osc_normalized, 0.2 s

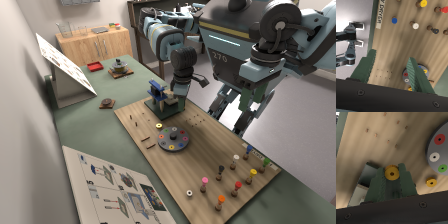R 444 66 78, 0 0 -100, 75 66 0, 23. L 399 314 226, 0 0 -100, 100 0 0, 54. Base. Camera 801 510 522, -42 -65 -64, -83 56 -3

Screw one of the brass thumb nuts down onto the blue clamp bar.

[0.021, -0.065, 0.242, 0.003, -0.002, 0.409, 1.00, 0.000, 0.000, 0.000, 0.000, 0.000, 0.000, 0.02, 0.000, 0.000, 0.000]
